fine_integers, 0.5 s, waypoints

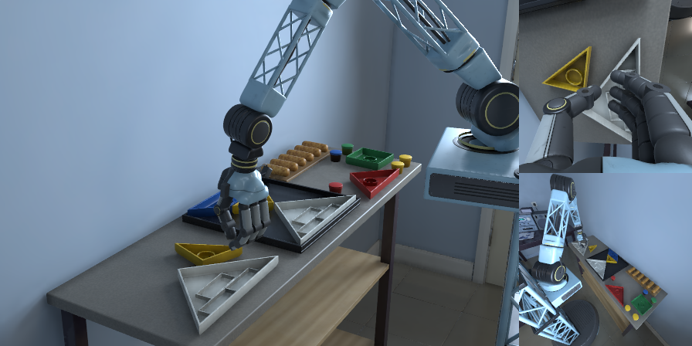R 576 397 100, 12 -5 -99, -93 34 -13, 14, tips 0 -19 175, 30 17 178, 0 18 178, -30 17 178. Camera -6 1749 805, 34 -87 -35, -93 -36 0
57593,39739,10008,-17647,25089,-1630,1360,0,-1939,17543,3034,1654,17797,0,1751,17845,-3034,1652,17762

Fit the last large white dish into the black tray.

51628,49043,8095,-19998,22881,-1811,1356,0,-1948,17536,3034,1666,17793,0,1739,17849,-3034,1640,17742
